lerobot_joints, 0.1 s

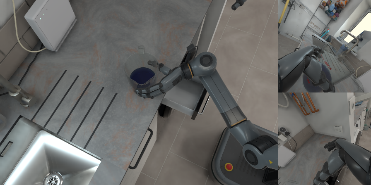R joints -7 128 25 135 -110 54 -14, 503 -193 1163, 68 49 -54, 44 -87 -23, 96, tips 17 -13 122, 29 106 124, 6 107 125, -18 107 121. L joints 24 -1 -32 76 -65 -82 164, 673 119 993, 96 8 -25, 8 -100 0, 96, tips 15 12 121, 30 -116 116, 6 -110 123, -18 -108 119. Torso joints 676. Camera 465 481 1799, 22 -33 -92, -89 -45 -5
{"right_j1.pos": -6.7, "right_j2.pos": 128.5, "right_j3.pos": 25.1, "right_j4.pos": 135.0, "right_j5.pos": -110.0, "right_j6.pos": 54.2, "right_j7.pos": -14.4, "right_grip.pos": 100, "right_thumb_x.pos": 16.8, "right_thumb_y.pos": -12.7, "right_thumb_z.pos": 121.9, "right_index_x.pos": 29.1, "right_index_y.pos": 105.9, "right_index_z.pos": 123.5, "right_middle_x.pos": 5.6, "right_middle_y.pos": 107.0, "right_middle_z.pos": 124.6, "right_ring_x.pos": -18.0, "right_ring_y.pos": 106.8, "right_ring_z.pos": 121.1, "left_j1.pos": 24.5, "left_j2.pos": -0.6, "left_j3.pos": -32.0, "left_j4.pos": 75.5, "left_j5.pos": -64.8, "left_j6.pos": -82.2, "left_j7.pos": 164.3, "left_grip.pos": 100, "left_thumb_x.pos": 14.7, "left_thumb_y.pos": 11.9, "left_thumb_z.pos": 121.2, "left_index_x.pos": 30.2, "left_index_y.pos": -115.9, "left_index_z.pos": 115.8, "left_middle_x.pos": 5.6, "left_middle_y.pos": -109.8, "left_middle_z.pos": 123.2, "left_ring_x.pos": -18.1, "left_ring_y.pos": -108.3, "left_ring_z.pos": 119.5, "t1.pos": 675.7}

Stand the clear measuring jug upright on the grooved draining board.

{"right_j1.pos": -6.2, "right_j2.pos": 127.9, "right_j3.pos": 24.8, "right_j4.pos": 135.3, "right_j5.pos": -110.1, "right_j6.pos": 54.6, "right_j7.pos": -14.6, "right_grip.pos": 100, "right_thumb_x.pos": 16.8, "right_thumb_y.pos": -12.7, "right_thumb_z.pos": 121.9, "right_index_x.pos": 29.1, "right_index_y.pos": 105.9, "right_index_z.pos": 123.5, "right_middle_x.pos": 5.6, "right_middle_y.pos": 107.0, "right_middle_z.pos": 124.6, "right_ring_x.pos": -18.0, "right_ring_y.pos": 106.8, "right_ring_z.pos": 121.1, "left_j1.pos": 22.8, "left_j2.pos": -0.5, "left_j3.pos": -32.7, "left_j4.pos": 80.9, "left_j5.pos": -64.5, "left_j6.pos": -81.9, "left_j7.pos": 160.8, "left_grip.pos": 98, "left_thumb_x.pos": 18.2, "left_thumb_y.pos": -25.6, "left_thumb_z.pos": 123.3, "left_index_x.pos": 29.7, "left_index_y.pos": -99.6, "left_index_z.pos": 121.8, "left_middle_x.pos": 5.6, "left_middle_y.pos": -94.6, "left_middle_z.pos": 125.2, "left_ring_x.pos": -18.2, "left_ring_y.pos": -104.8, "left_ring_z.pos": 120.4, "t1.pos": 675.9}
